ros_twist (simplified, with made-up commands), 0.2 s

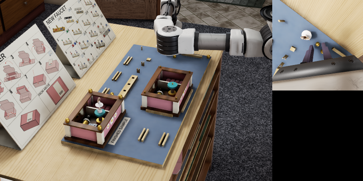R 743 -180 50, 0 0 -100, -51 -86 0, 28. Base. Camera -72 1401 1060, 44 -69 -57, -86 -52 -2

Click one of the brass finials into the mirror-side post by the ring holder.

twist: {linear: {x: 0.000, y: 0.000, z: -0.008}, angular: {x: 0.00, y: 0.00, z: 0.00}}
gripper: {position: 0.028}
cmd_vel: {linear: {x: 0.000, y: 0.000}, angular: {z: 0.00}}
